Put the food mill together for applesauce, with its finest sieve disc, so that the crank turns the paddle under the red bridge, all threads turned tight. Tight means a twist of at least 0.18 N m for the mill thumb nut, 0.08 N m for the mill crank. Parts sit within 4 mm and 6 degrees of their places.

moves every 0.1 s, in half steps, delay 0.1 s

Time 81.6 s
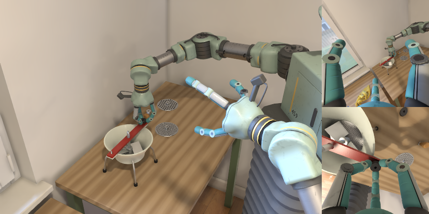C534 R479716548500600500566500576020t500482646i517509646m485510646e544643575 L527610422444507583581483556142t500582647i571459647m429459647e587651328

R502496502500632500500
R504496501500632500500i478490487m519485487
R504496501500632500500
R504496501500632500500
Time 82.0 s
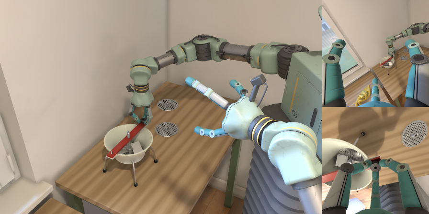C534 R479716548500600499600500508020t500482646i517509646m485509646e544646575 L527610422444507583581483556142t500582647i571459647m429459647e587651328

R504496499500634500500
R504496499500634500500e499524492
R504496499500634500500
R504496499500632500500
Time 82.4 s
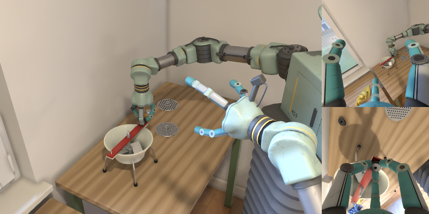C534 R479716548500600499576500435020t500482646i516509646m484509646e545649575 L527610422444507583581483556142t500582647i571459647m429459647e587651328

R504496499500632500500
R504496499500632500500
R504496499500632500500
R504496499500632500500
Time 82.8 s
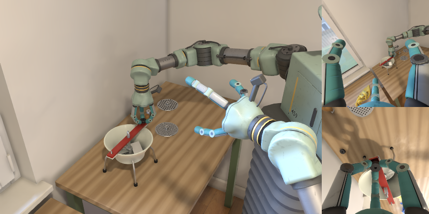C534 R479716548499600500508500400020t500482646i516509646m484509646e545653575 L527610422444507583581483556142t500582647i571459647m429459647e587651328

R504496499500634500500
R504496499498634500500
R504496499498634500500
R504496499500624500500
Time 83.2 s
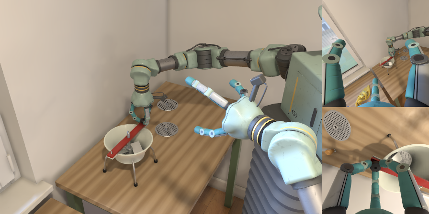C534 R479716548499600500435500424020t500482646i516509646m484509646e546656574 L527610422444507583581483556142t500582647i571459647m429459647e587651328

R504496499500588500500
R504496499500548500500
hold
hold
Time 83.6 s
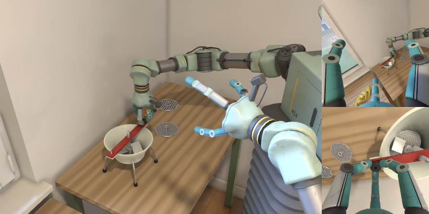C534 R479716548500600500404500471020t500482646i516510646m484509646e546659573 L527610422444507583581483556142t500582647i571459647m429459647e587651328

hold
hold
R504496499500498500500t500509496i489494495m510493495
R504494499500494500500t500499500i499500500m501500500
R504494499500490500500t500498500i501501500m499500500
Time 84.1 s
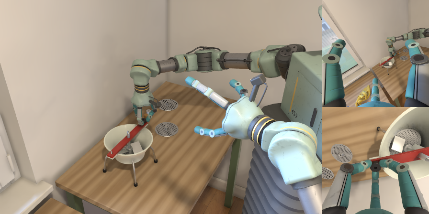C534 R479716548500600500404500472021t500482646i517510646m484509646e546659573 L527610422444507583581483556142t500582647i571459647m429459647e587651328

R502496500500480500500t500497500i502501500m498501500
R502496500500446500500t500497499i503501499m497501499
R502496500500408500500t500497500i503501499
R502496500500382500500i502501500
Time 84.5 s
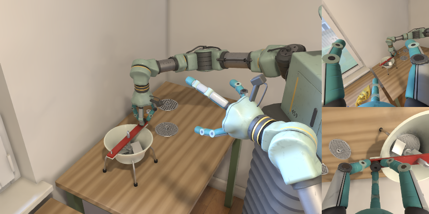C534 R479716548500600500411500454028t500478646i519511646m481511646e546658573 L527610422444507583581483556142t500582647i571459647m429459647e587651328

R502498500500372500500t500498500m498501500
R502498500500368500500i501501501
R502498500500366500500t500498501m498501501
R504496499500366500500t500499501
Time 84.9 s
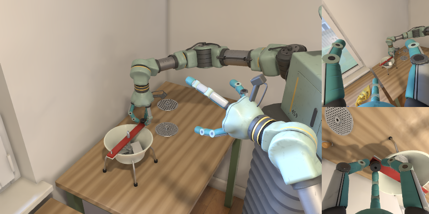C534 R479716548500600500466500406033t500476646i521512646m479512646e545654574 L527610422444507583581483556142t500582647i571459647m429459647e587651328

R504496499500368500500
R504496499498368500500
R502496500498368500500
R502498500500366500500
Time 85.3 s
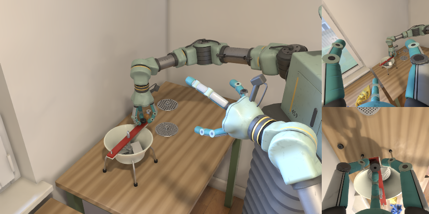C534 R479716548500600500543500410034t500475647i522513647m478512647e545651575 L527610422444507583581483556142t500582647i571459647m429459647e587651328

R502498500500366502500
R504498499500366500500
R502496500500368500500
R502496500500368500500
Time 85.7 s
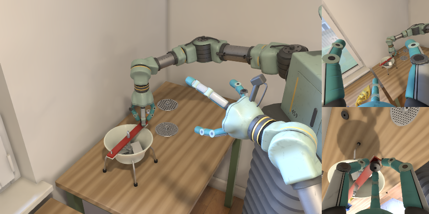C534 R479716548500600500594499467034t500475647i522513647m478512647e545648575 L527610422444507583581483556142t500582647i571459647m429459647e587651328

R502496498500368500500
R504496497500366500500
R502496500500366500500
R502496500500366500500
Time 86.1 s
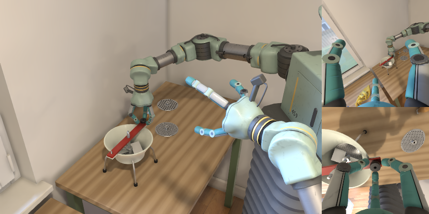C534 R479716548501600500590499543034t500475647i522513647m478512647e544645575 L527610422444507583581483556142t500582647i571459647m429459647e587651328

R502498500500368500500
R504498499500368500500
R504498499500368500500
R504496499498366500500
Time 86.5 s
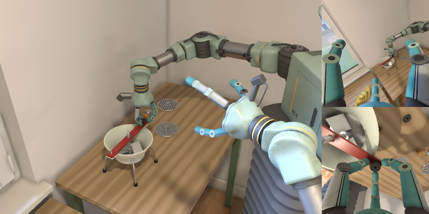C534 R479716548501600501534499594034t500475647i522513647m478512647e543642574 L527610422444507583581483556142t500582647i571459647m429459647e587651328

R502496500498366500500
R502496500500368500500
R502496500500368500500
R502496500500368500500
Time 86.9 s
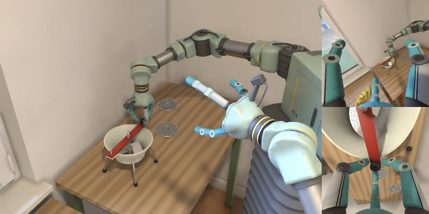C534 R479716548500600500458500591034t500475647i522513647m478512647e543640574 L527610422444507583581483556142t500582647i571459647m429459647e587651328

R504498499500374500500
R504498499500410500500
R504496499500452500500
hold
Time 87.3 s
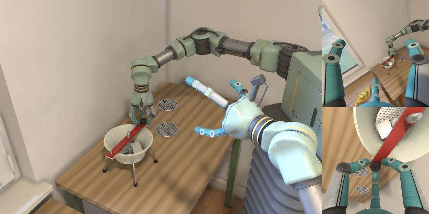C534 R479716548500600500411500546034t500475647i522513647m478512647e543638574 L527610422444507583581483556142t500582647i571459647m429459647e587651328

hold
R502498500
hold
hold
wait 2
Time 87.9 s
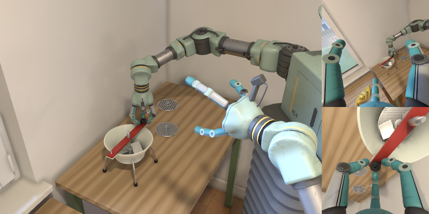C534 R479716548500600500410500543034t500475647i522513647m478512647e542638574 L527610422444507583581483556142t500582647i571459647m429459647e587651328

R504496499500502500500t500505500i496498500m504498500
R504496499500504500500t500506500i496497500m505498500
Rt500506500i496497500m505497500
R502496500500506502500t500506500i495497500m505497500
R502496500500508502500t500501500i495497500m505497500
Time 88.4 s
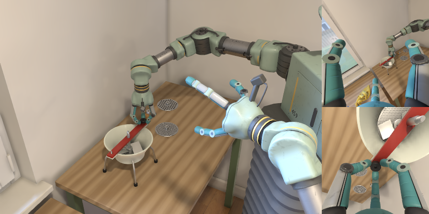C534 R479716548500600500410500544024t500481647i518510647m482510647e542638574 L527610422444507583581483556142t500582647i571459647m429459647e587651328

R502498500500516500500t500505498i495497498m505497498
R502498500500550500500t500512494i487493492m514492492
R502498500500590500500t500518490i479489486m521488486
R502498500500618500500t500519490i477488485m522487485
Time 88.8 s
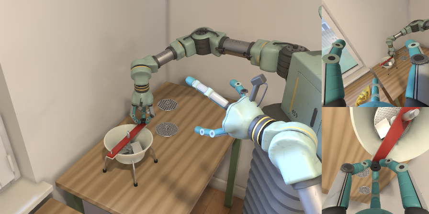C534 R479716548500600501419500559021t500482647i517509647m484509647e543638574 L527610422444507583581483556142t500582647i571459647m429459647e587651328

R502496500500628500500
R502496500500632500500m521487486
R502496500500632502500e497520496
R502496500500634502500i478488487
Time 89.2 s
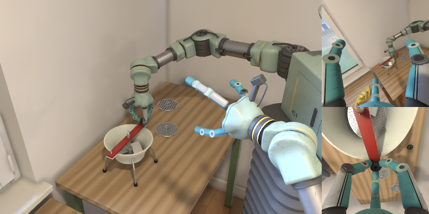C534 R479716548501600500481500598020t500482646i516509646m485509646e543640574 L527610422444507583581483556142t500582647i571459647m429459647e587651328

R502496500500632500500
R502496500500632500500
R502496500500632500500
R504496499500634500500
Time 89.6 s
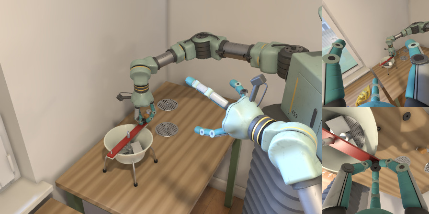C534 R479716548501600500556500583020t500483646i516509646m485509646e543643575 L527610422444507583581483556142t500582647i571459647m429459647e587651328

R504496501500634500500
R504496501500632500500
R504496501500632500500
R504496499500632500500
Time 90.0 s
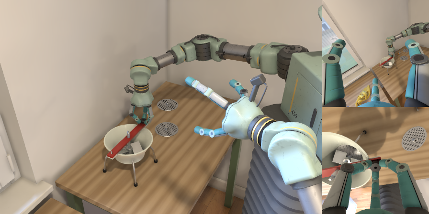C534 R479716548500600499598500520020t500482646i516509646m485509646e544645575 L527610422444507583581483556142t500582647i571459647m429459647e587651328

R504496499500634500500
R504496499500634500500
R504496499500632500500
R504496499500632500500
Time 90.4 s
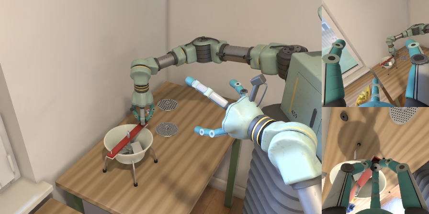C534 R479716548500600499583500445020t500482646i516509646m485509646e545648575 L527610422444507583581483556142t500582647i571459647m429459647e587651328

R504496499500632500500i478489487m521486486
R504496499500632500500
R504496499500632500500
R504496499500634500500e496528486
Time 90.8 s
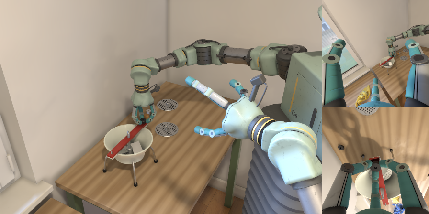C534 R479716548499600500521500402020t500482646i516509646m484509646e545651575 L527610422444507583581483556142t500582647i571459647m429459647e587651328

R504496499500634500500
R504496499500634500500
R504496499500632500500
R504496499500632500500
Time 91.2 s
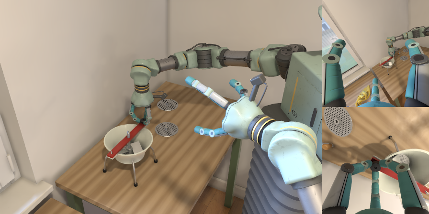C534 R479716548500600500445500416020t500483646i516509646m484509646e546655574 L527610422444507583581483556142t500582647i571459647m429459647e587651328

R504496499500624500500
R504496499500590500500
hold
hold
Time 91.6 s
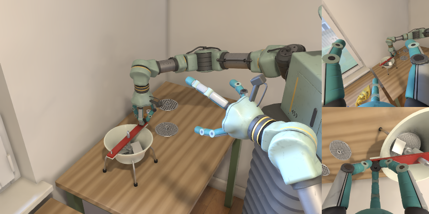C534 R479716548500600501406500467020t500483646i516510646m484509646e546659573 L527610422444507583581483556142t500582647i571459647m429459647e587651328

hold
hold
R502496500500498500500t500514493i484490490m517489490
R502496500500496500500t500505498i494496497m506496497
R502496500500490500500t500499500i501500500m499500500
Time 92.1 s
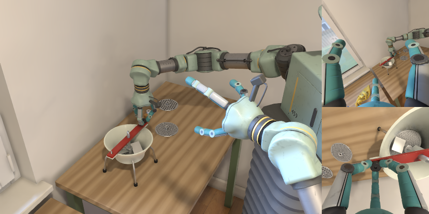C534 R479716548500600501405500470020t500483646i516509646m484509646e546659573 L527610422444507583581483556142t500582647i571459647m429459647e587651328

R502496498500480502500t500498500i501501500m498501500
R502496500498444500500t500497500i502502500m498502500
R502496500498406500500t500496500i503502500m497502500
R502496500500378500500t500495500i504502500m496503500
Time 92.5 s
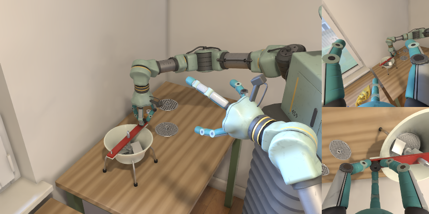C534 R479716548500600500409500458026t500480647i518511646m481510647e546658573 L527610422444507583581483556142t500582647i571459647m429459647e587651328

R504498499500368500500m497502500
R504496499500364500500
R504496499500364500500
R502496500500364500500
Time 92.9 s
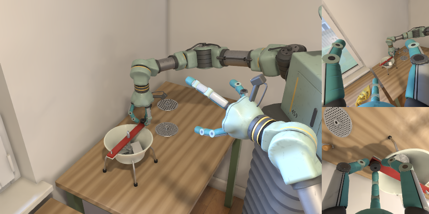C534 R479716548500600500462500408034t500475647i521513646m478512647e545654574 L527610422444507583581483556142t500582647i571459647m429459647e587651328

R502498500500364500500
R502498500500364500500
R502496500500364500500
R504496499500364500500
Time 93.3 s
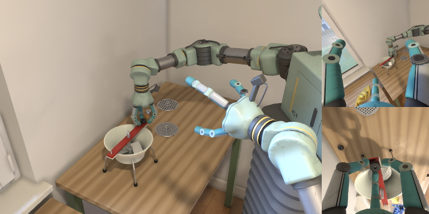C534 R479716548500600500540500408035t500475647i522513646m478513647e545651574 L527610422444507583581483556142t500582647i571459647m429459647e587651328

R502496500500364500500
R504498499498364500500
R502498500498364500500
R502496500500364500500
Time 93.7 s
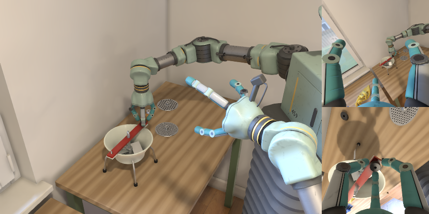C534 R479716548501600500594499465035t500475647i522513646m478513647e544647575 L527610422444507583581483556142t500582647i571459647m429459647e587651328

R502496500500364502500
R504496499500364500500
R504498499500364500500
R504496499500364500500
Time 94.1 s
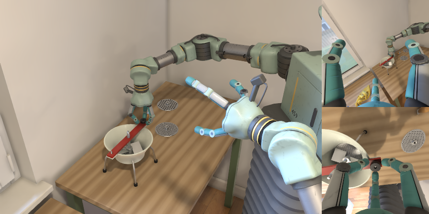C534 R479716548500600500590500543035t500475647i522513646m478513647e544645575 L527610422444507583581483556142t500582647i571459647m429459647e587651328

R502496498500362500500
R502496500500362500500
R502498500500370500500
R502498500500408500500
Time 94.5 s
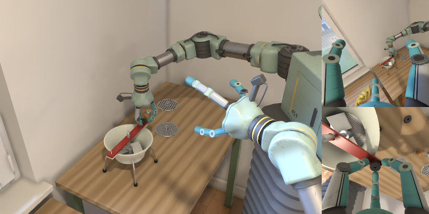C534 R479716548501600500531499595035t500475647i522513646m478513647e543642574 L527610422444507583581483556142t500582647i571459647m429459647e587651328

hold
hold
hold
hold
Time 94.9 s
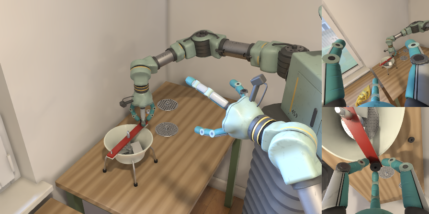C534 R479716548500600501491499600035t500475647i522513646m478513647e543641574 L527610422444507583581483556142t500582647i571459647m429459647e587651328

R504496499500502500500t500505500i497498500m504498500
R504496499500504500500i496498500m505497500
R504496499500506500500t500505500i496498500
R504496499500506500500t500505500i496497500m505497500
R504498499500508500500t500505500i496497500m505497500
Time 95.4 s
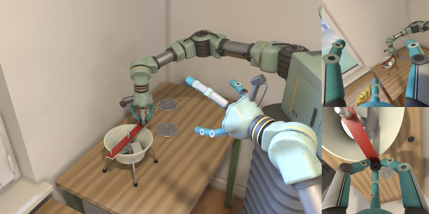C534 R479716548501600501493499600026t500479647i519511646m482510647e543641574 L527610422444507583581483556142t500582647i571459647m429459647e587651328

R502498500500516500500t500503498i496498498m504498498
R502498500500550500500t500510495i488493493m513493493
R502498500500590500500t500517491i480488488m520488487
R502496500500618502500t500518490i478488486m522486485
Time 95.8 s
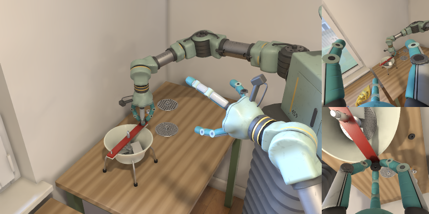C534 R479716548501600501504499600022t500481647i517510646m484510647e543641574 L527610422444507583581483556142t500582647i571459647m429459647e587651328

R502496500500630502500m521486486
R502496502500632502500t500517491m520486487
R502496502500634500500
R502496502500634500500i478490488
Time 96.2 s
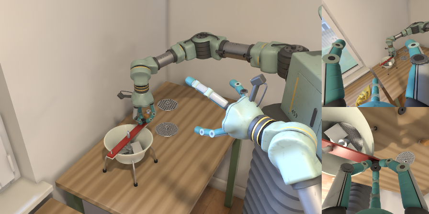C534 R479716548500600500569500572020t500482646i517509646m485510646e543643575 L527610422444507583581483556142t500582647i571459647m429459647e587651328

R504496501500634500500
R504496501500632500500
R504496501500632500500
R504496499500634500500
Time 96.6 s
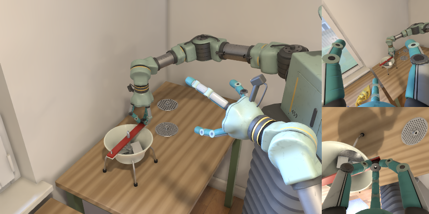C534 R479716548500600500600500502020t500482646i517509646m485509646e544646575 L527610422444507583581483556142t500582647i571459647m429459647e587651328

R504496499500634500500
R504496499500634500500i478490487m520485486e499526492
R504496499500634500500
R504496499500634500500
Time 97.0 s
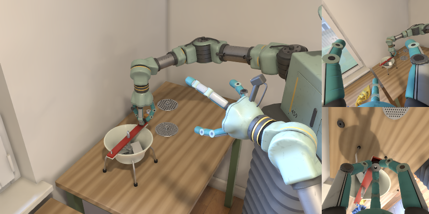C534 R479716548500600499572500431020t500482646i516509646m485509646e545649575 L527610422444507583581483556142t500582647i571459647m429459647e587651328

R504496499500626500500
R504496499500590500500
hold
hold
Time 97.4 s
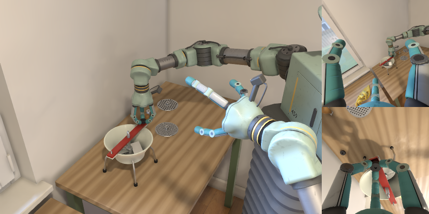C534 R479716548500600499509500400020t500482646i516509646m485509646e545652575 L527610422444507583581483556142t500582647i571459647m429459647e587651328

hold
hold
R504496499500514500500
R504496499500528500500t500518491i477490486m521485485
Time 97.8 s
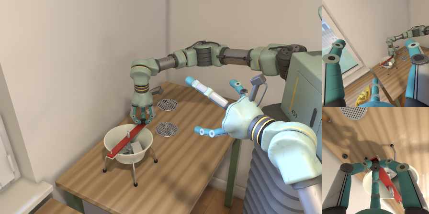C534 R479717548500600500502500400020t500482646i516509646m485509646e545653574 L527610422444507583581483556142t500582647i571459647m429459647e587651328

R504496499500540500500
R504496499500542500500
R504496499500544500500
R504496499500544500500
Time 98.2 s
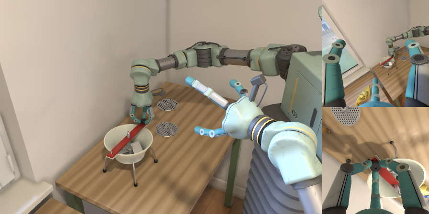C534 R479717548500600500480500402020t500482646i516509645m485509646e546654574 L527610422444507583581483556142t500582647i571459647m429459647e587651328

R504496499500544500500
R504496497500542500500
R504496497500542500500
R504496497500542500500
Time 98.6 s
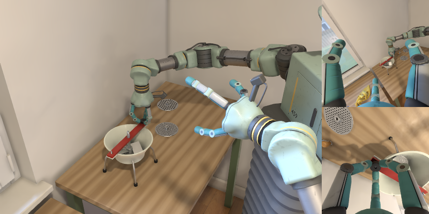C534 R479717548500600500456500410020t500482646i516509645m485510646e546655574 L527610422444507583581483556142t500582647i571459647m429459647e587651328

R504494497500542500500
R504494497500544500500i476491486m520483485
R504496497500544500500
R504496499500542500500
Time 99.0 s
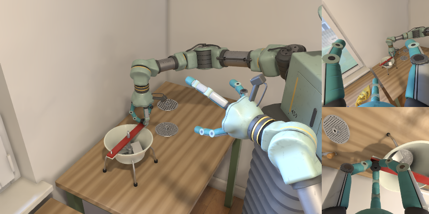C534 R479717548500600500435500424020t500482646i517508645m486510646e546656574 L527610422444507583581483556142t500582647i571459647m429459647e587651328

R504496499500534500500
R502494500500524500500i475493486m519482486
R502494500500518500500
R502494500500516502500i474494486m518481486
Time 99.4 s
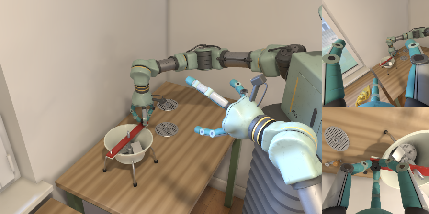C534 R479717548500600500422500437020t500482646i517507645m486510646e546657573 L527610422444507583581483556142t500582647i571459647m429459647e587651328

R502496500500516502500
R502496500500516502500
R502496500500516500500i473495486m517480486
R502496500500516500500
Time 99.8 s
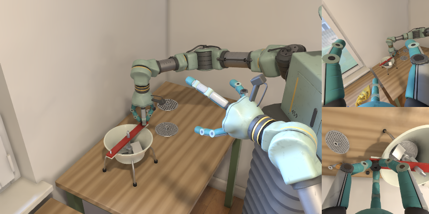C534 R479717548499600500417500444020t500482646i517508645m486510646e546657574 L527610422444507583581483556142t500582647i571459647m429459647e587651328

R502496500500516500500
R502496500500516500500
R502494500500516500500t501518491i473496486m517479486
R502494500500516500500
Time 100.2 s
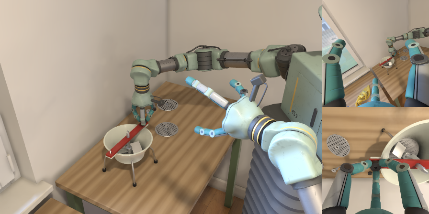C534 R479717548500600500412500452020t500482646i517508645m486510646e546658573 L527610422444507583581483556142t500582647i571459647m429459647e587651328

R502498500500498500500
Rt501518491i472496486m516478486
hold
hold
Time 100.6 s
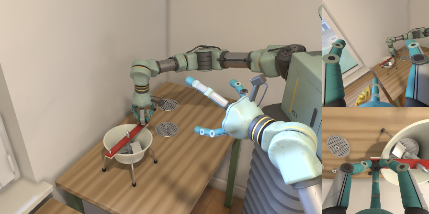C534 R479717548500600500413500452020t500482646i517508645m485509646e546658573 L527610422444507583581483556142t500582647i571459647m429459647e587651328

hold
Rt501512495i484494492m513489492
R502496500t500503499i496499499m503497499
Rt500499500i501500500m499501500
Rt500498500i501502500m498501500
R504498499t500497499i502502499m497501499
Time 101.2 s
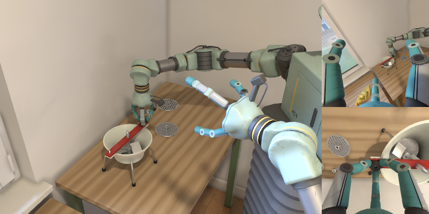C534 R479716548500600500413500452024t500480647i519509646m484510646e546657573 L527610422444507583581483556142t500582647i571459647m429459647e587651328

Rt500495500i503503500m494502500
Rt500492500i507505500m492504500
Ri505504501m493504501
Rt500495500
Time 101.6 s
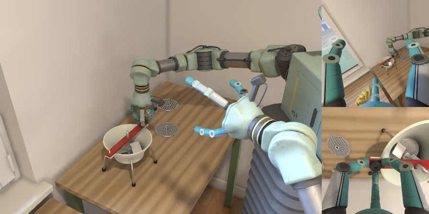C534 R479717548500600500412500452037t500473646i523513646m478513646e546658573 L527610422444507583581483556142t500582647i571459647m429459647e587651328

hold
Ri501501500m499501500
hold
Rm499500500
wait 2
R502456500500498502500
R505412503501492504500
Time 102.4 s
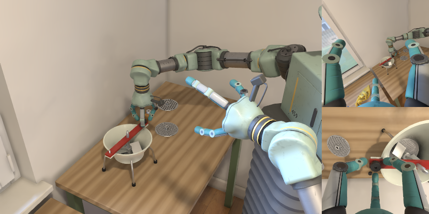C534 R479716548500600500412500452044t500470646i526515646m474515647e546658573 L527610422444507583581483556142t500582647i571459647m429459647e587651328

R508378513506468511500
R516372524513442518500
R521382533520420525500
R524394539526408526500
